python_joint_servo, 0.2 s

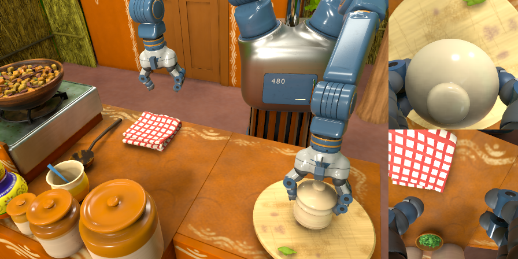R joints 22 25 -8 106 -16 43 -108, 408 -391 215, 0 7 -100, 0 100 7, 63, tips 0 -44 116, 15 42 117, -15 42 117. L joints -10 81 -1 42 -29 43 104, 706 28 111, 34 -4 -94, -20 -98 -3, 69, tips 0 46 116, 16 -45 117, -16 -46 117. Torso joints 302. Camera 1185 -111 652, -77 -20 -60, -19 98 -7
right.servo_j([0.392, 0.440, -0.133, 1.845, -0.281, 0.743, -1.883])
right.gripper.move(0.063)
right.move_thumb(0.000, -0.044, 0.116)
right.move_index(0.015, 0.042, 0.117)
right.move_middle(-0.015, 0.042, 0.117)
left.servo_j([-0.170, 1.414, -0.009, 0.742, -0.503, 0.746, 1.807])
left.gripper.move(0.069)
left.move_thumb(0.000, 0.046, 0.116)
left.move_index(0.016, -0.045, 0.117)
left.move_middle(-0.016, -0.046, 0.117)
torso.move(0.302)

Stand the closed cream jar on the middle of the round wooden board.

right.gripper.move(0.064)
right.move_index(0.015, 0.043, 0.117)
right.move_middle(-0.015, 0.043, 0.117)
left.servo_j([-0.163, 1.436, -0.008, 0.714, -0.501, 0.744, 1.797])
left.gripper.move(0.054)
left.move_thumb(0.000, 0.019, 0.108)
left.move_index(0.014, -0.023, 0.112)
left.move_middle(-0.013, -0.023, 0.112)
